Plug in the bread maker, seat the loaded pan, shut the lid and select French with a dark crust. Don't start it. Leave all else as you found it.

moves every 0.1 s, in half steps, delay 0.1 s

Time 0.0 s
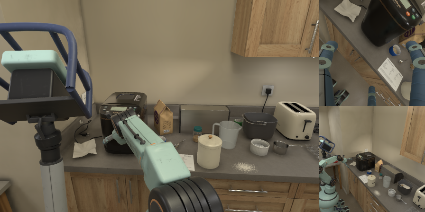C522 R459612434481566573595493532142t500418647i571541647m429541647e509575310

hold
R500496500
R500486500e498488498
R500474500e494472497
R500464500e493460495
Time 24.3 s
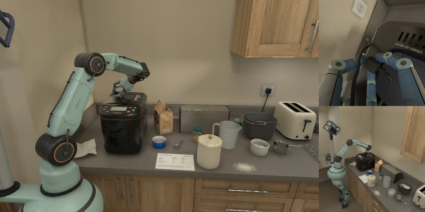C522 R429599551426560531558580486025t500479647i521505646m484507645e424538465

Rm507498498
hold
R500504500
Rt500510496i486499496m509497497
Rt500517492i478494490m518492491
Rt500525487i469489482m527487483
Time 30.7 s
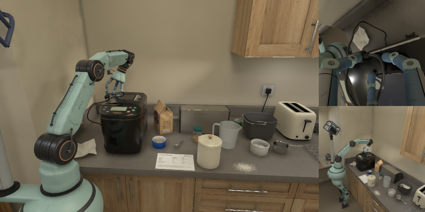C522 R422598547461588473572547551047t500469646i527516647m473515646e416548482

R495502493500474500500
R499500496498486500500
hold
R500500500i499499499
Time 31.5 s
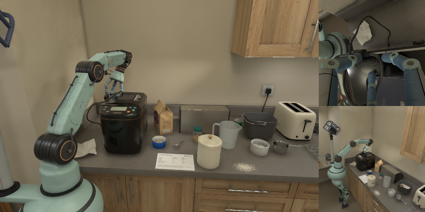C522 R421598546465588468564547561046t500469646i527516646m473515646e414549484

R471490502505486497500
R474492498503480496500
R483498494501474496500
R491500489500472498500
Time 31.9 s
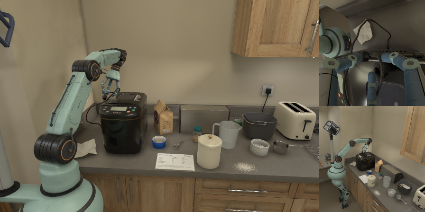C522 R416597546473590466556544570046t500469646i527515646m473515646e410548483

R496502485498470500500i500500501
R496502483498470500500
R496504483496470497500
R496506481496470497500
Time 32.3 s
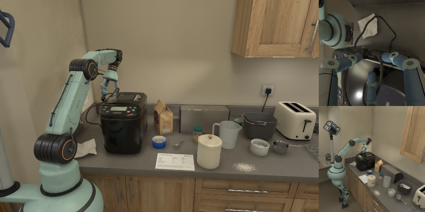C522 R415597542482590460539544581046t500469646i527516647m474515646e407546483

R498508482494472499500
R500506482494476499500m499501500
R500504488496484499500
Ri499499499
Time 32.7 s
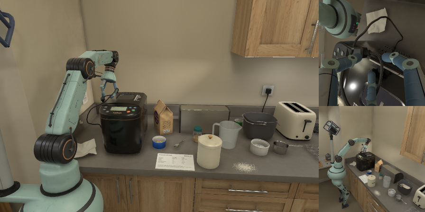C522 R415599538490588454525547585046t500469646i527516647m474515646e405545482

R500500500500500500500
hold
Ri499498500m499501501
hold
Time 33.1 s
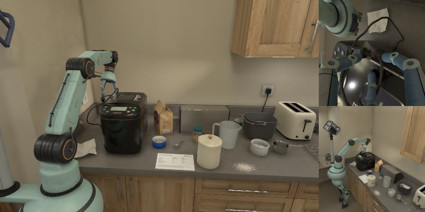C522 R415599538490588454525547585046t500469646i527516646m473515646e405545482

R504494499502498500500m500501501
R508488499506494499500
R514486498508488499500m500501500
R518488500506484499500
